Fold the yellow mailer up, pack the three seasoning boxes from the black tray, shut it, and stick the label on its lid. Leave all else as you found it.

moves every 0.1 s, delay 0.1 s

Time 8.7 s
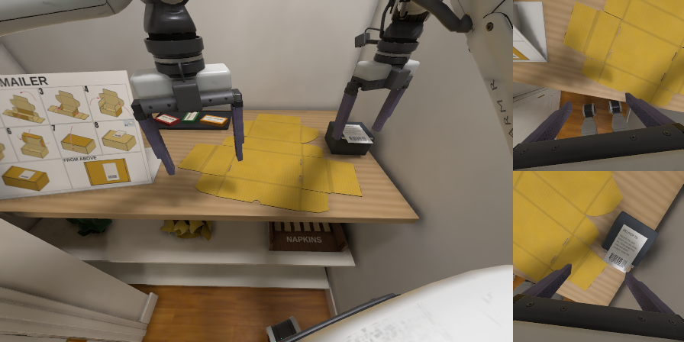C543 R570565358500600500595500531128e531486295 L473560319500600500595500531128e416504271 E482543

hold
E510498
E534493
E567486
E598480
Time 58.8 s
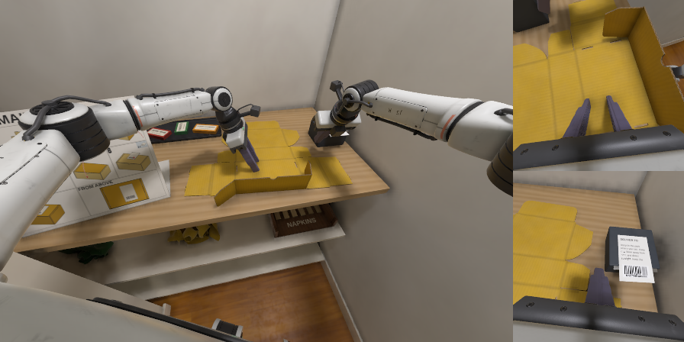C545 R558602392495585553600500509000e582534286 L499610367538592501501501400039e419541314 E513545

R497525501
R496516500
R495506500
R494501500
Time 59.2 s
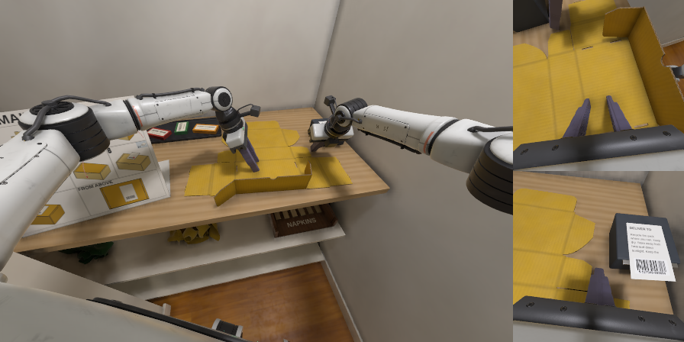C545 R557610392495585553600500509000e580537286 L499610367538592501501501400039e419541314 E513545

R494500500
R497495501
R496489501
R493482501
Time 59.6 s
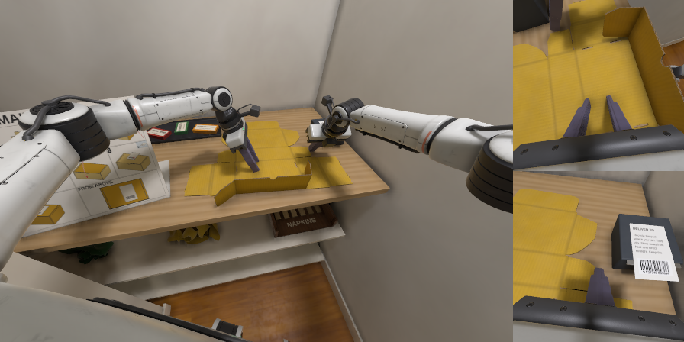C545 R555608392496585553600500508000e580535286 L499610367538593501501501400039e419541314 E513545

R489478500
R482476500
R476478499
R473488499
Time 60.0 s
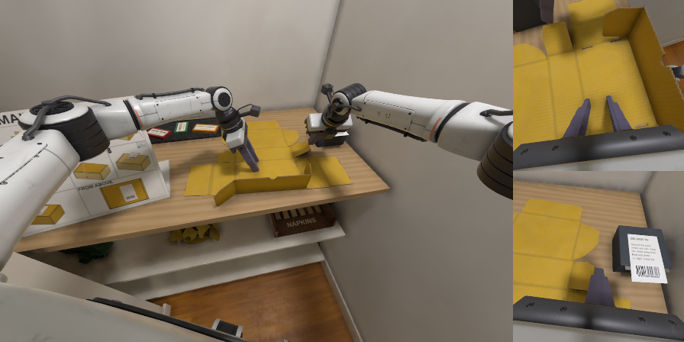C545 R551598392496585553600499508000e578529287 L499610367538593501501501400039e419541314 E513545

R474498499
R475504499
R478502499
R481504500
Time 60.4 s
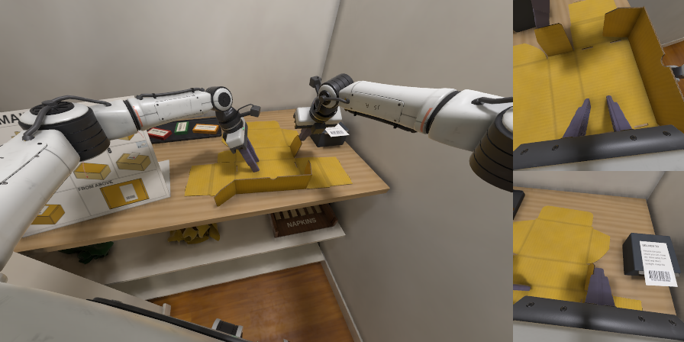C545 R540596391495585553600500509000e573528288 L499610367538592501501501400039e419541314 E513545

R483506500
R484507500
R483509499
R481516499
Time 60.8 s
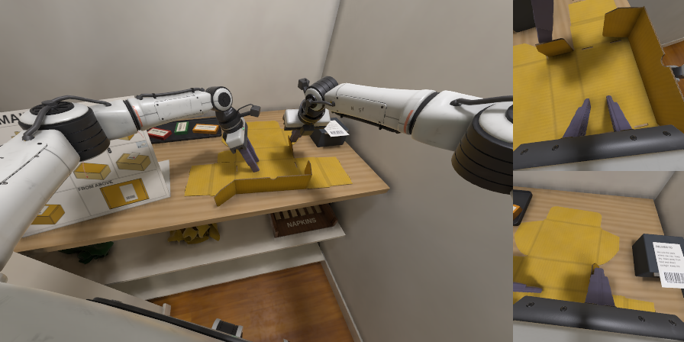C545 R532598390495585553600500509000e569529289 L499610367538592501501501400039e419541314 E513545

R479523499
R485525500
R492523500
R497515501
